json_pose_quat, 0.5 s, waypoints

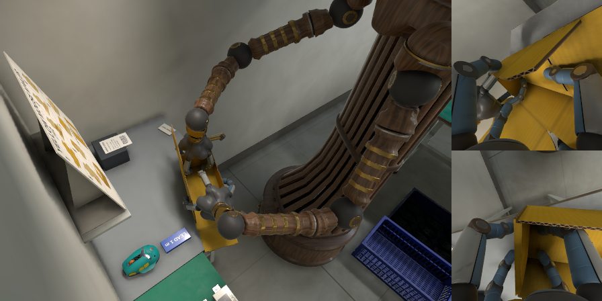R 710 64 828, 3 -13 -99, 54 83 -9, 70, tips 0 -45 179, 40 1 178, 2 45 175, -45 0 179. L 679 230 864, 17 -82 -54, -25 49 -83, 98, tips 0 58 178, 78 0 179, 0 -60 179, -78 8 180. Base. Camera 751 857 1808, -14 -65 -75, -99 14 6
{"right": {"position": [0.710, 0.064, 0.828], "rotation": [0.035, 0.281, 0.957, -0.059], "gripper": 0.070, "thumb": [0.000, -0.045, 0.179], "index": [0.040, 0.001, 0.178], "middle": [0.002, 0.045, 0.175], "ring": [-0.045, 0.000, 0.179]}, "left": {"position": [0.679, 0.230, 0.864], "rotation": [0.013, -0.155, 0.863, -0.480], "gripper": 0.098, "thumb": [0.000, 0.058, 0.178], "index": [0.078, 0.000, 0.179], "middle": [0.000, -0.060, 0.179], "ring": [-0.078, 0.008, 0.180]}, "base": [0.000, 0.000, 0.000]}

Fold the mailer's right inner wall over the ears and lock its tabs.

{"right": {"position": [0.711, 0.063, 0.816], "rotation": [0.035, 0.286, 0.956, -0.062], "gripper": 0.067, "thumb": [0.000, -0.044, 0.179], "index": [0.041, 0.001, 0.178], "middle": [0.000, 0.042, 0.174]}, "left": {"position": [0.679, 0.232, 0.861], "rotation": [0.010, -0.159, 0.862, -0.481], "gripper": 0.112, "thumb": [0.000, 0.072, 0.179], "index": [0.066, 0.001, 0.179], "ring": [-0.067, 0.008, 0.180]}}
